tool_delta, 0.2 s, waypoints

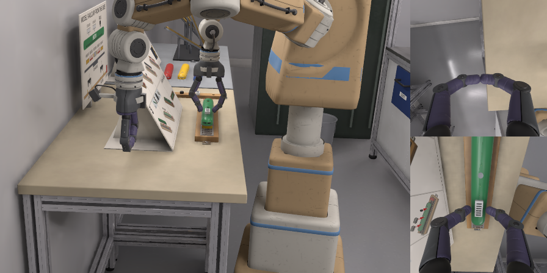R 26 472 1559, 0 100 0, 100 0 -1, 27, tips 0 -22 146, 0 21 147. L -152 442 1106, 0 100 0, 7 0 100, 0, tips 0 10 127, 0 -4 127. Base. Camera 548, 1 34 94, 100 -4 0

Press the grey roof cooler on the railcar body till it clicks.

R500500492500500500499t500500500i500501500 L500501499500500500505t500501500i500499500 B500500500
